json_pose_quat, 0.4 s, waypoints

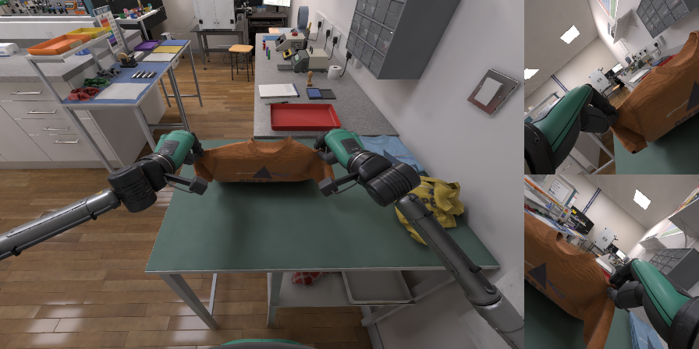R 521 -154 1070, 59 15 -80, 77 21 61, 0, tips 15 48 121, 20 61 126, 3 56 124, -12 52 122, -28 54 109. L 520 167 1069, 60 -10 -79, -78 13 -61, 0, tips 14 -45 123, 21 -50 125, 3 -52 126, -13 -47 122, -27 -49 110. Base. Head 0 44. Camera 93 0 1427, 70 0 -71, 0 -100 0
{"right": {"position": [0.521, -0.154, 1.070], "rotation": [0.198, 0.577, 0.752, 0.250], "gripper": 0.000, "thumb": [0.015, 0.048, 0.121], "index": [0.020, 0.061, 0.126], "middle": [0.003, 0.056, 0.124], "ring": [-0.012, 0.052, 0.122], "little": [-0.028, 0.054, 0.109]}, "left": {"position": [0.520, 0.167, 1.069], "rotation": [0.208, -0.615, 0.721, -0.244], "gripper": 0.000, "thumb": [0.014, -0.045, 0.123], "index": [0.021, -0.050, 0.125], "middle": [0.003, -0.052, 0.126], "ring": [-0.013, -0.047, 0.122], "little": [-0.027, -0.049, 0.110]}, "base": [0.000, 0.000, 0.000], "head": [-0.001, 0.767]}

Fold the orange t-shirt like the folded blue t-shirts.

{"right": {"position": [0.479, -0.155, 1.034], "rotation": [0.186, 0.581, 0.757, 0.234], "thumb": [0.019, 0.067, 0.111], "index": [0.020, 0.040, 0.118], "middle": [0.004, 0.051, 0.122]}, "left": {"position": [0.478, 0.167, 1.034], "rotation": [0.195, -0.618, 0.725, -0.232], "thumb": [0.019, -0.073, 0.108], "index": [0.019, -0.033, 0.117], "middle": [0.005, -0.041, 0.120]}}
